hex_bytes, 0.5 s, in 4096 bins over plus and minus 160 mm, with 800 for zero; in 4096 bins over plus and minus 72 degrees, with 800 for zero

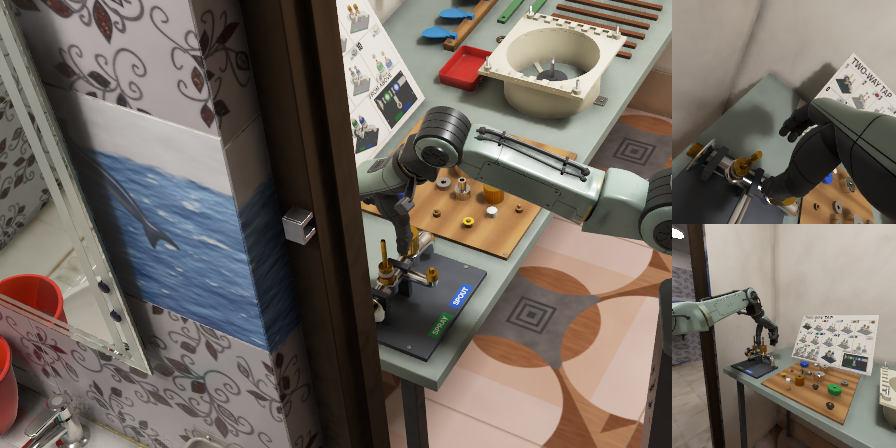R -69 1245 1289, 0 100 0, -84 0 54, 78, tips 22 4 148, 31 100 150, 8 100 150, -13 49 80. Camera 1347, -7 68 73, 99 10 0

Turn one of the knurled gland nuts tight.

5D275980180080080168F7E2835801800800800800800800800800800
